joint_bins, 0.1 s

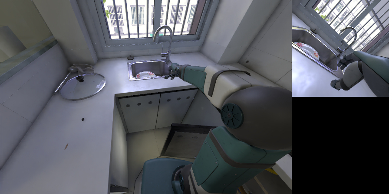R joints -4 5 111 1 0, 650 55 874, 43 2 -90, 90 7 43, 46, tips 15 17 125, 24 78 125, 6 78 125. Torso joints 319. Base. Head 6 46. Camera 20 181 1272, 69 7 -72, 10 -100 0

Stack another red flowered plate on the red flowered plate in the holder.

123 138 111 141 129 122 128 128 128 128 128 128 128 128 128 128 128 128 128 128 128
